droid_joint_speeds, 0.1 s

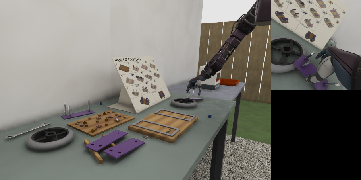R joints 55 64 -115 88 -26 -19 133, 419 -317 59, 3 17 -98, 100 -3 3, 41, tips 13 3 105, 12 76 106, 5 36 62, -9 34 55, -18 33 49. Torso joints 862. Base. Camera 67 798 307, 56 -80 -21, -82 -58 1

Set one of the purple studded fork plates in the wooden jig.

[-0.01, -0.04, -0.05, -0.04, 0.31, -0.21, 0.02, 0.50, 0.000, 0.000, 0.000, 0.000, 0.000, 0.000, 0.000, 0.000, 0.000, 0.000, 0.000, 0.000, 0.000, 0.000, 0.000, 0.000, 0.000, 0.000, 0.00]
